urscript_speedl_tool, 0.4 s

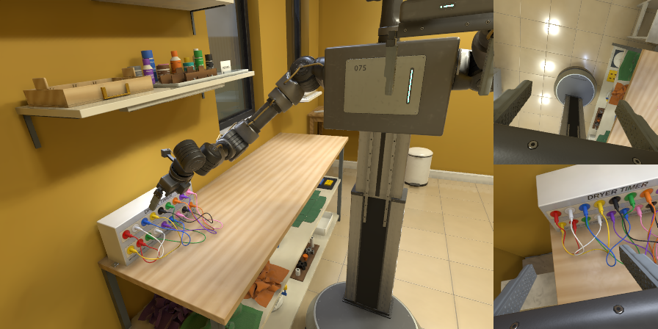R -305 430 824, -56 78 29, 47 0 88, 110. L 280 75 442, 0 100 0, -85 0 52, 110. Base. Camera 717, -3 38 93, 100 8 0

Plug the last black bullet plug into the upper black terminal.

halt
